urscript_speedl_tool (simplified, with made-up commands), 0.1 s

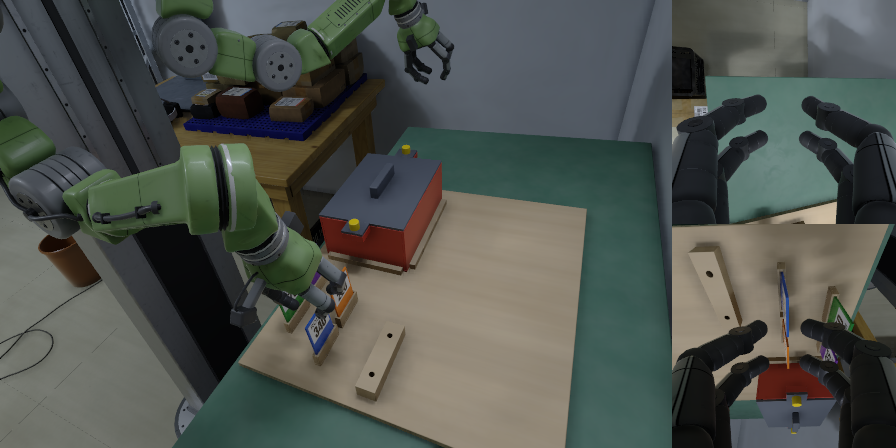R -103 429 406, 15 94 31, -89 -1 45, 28, tips 18 -22 146, 18 23 146, -18 23 146, -18 -22 146. L 188 378 1059, 38 90 20, 84 -25 -48, 30, tips 18 23 146, 18 -23 147, -18 -23 146, -18 23 147. Base. Camera 565, -10 60 79, 99 16 0

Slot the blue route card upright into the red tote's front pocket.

right: speedl(in_tool([0.020, -0.003, 0.053, 0.00, 0.00, 0.00]), a=5)
right: rq_move(215)
right: set_thumb([0.000, 0.020, 0.000])
right: set_index([0.000, -0.024, 0.000])
right: set_middle([0.000, -0.020, 0.000])
right: set_ring([0.000, 0.019, 0.000])
left: speedl(in_tool([0.000, 0.000, 0.000, 0.00, 0.00, 0.00]), a=5)
left: rq_move(194)
left: set_thumb([0.000, 0.000, 0.000])
left: set_index([0.000, 0.000, 0.000])
left: set_middle([0.000, 0.000, 0.000])
left: set_ring([0.000, 0.000, 0.000])
set_base([0.000, 0.000, 0.00])
